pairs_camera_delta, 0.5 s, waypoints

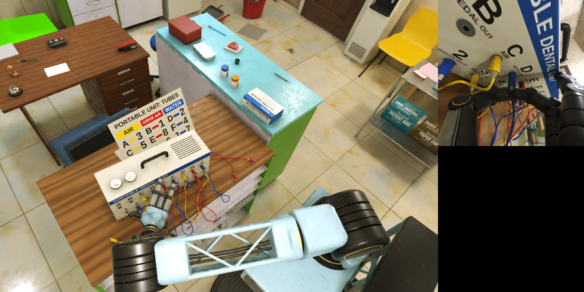R -278 228 1286, -3 -59 81, 52 -70 -49, 0, tips 0 -12 154, 30 95 176, 0 9 156, -30 95 176. Base. Camera 1303, 9 -59 -80

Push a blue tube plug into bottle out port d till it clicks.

position x=-5 y=-9 z=+2 rotation rx=+0.3 ry=+0.0 rz=+0.2 thumb thumb_x=+0 thumb_y=+11 thumb_z=-5 index index_x=+0 index_y=+0 index_z=+0 middle middle_x=+0 middle_y=-19 middle_z=-11 ring ring_x=+0 ring_y=-1 ring_z=+0
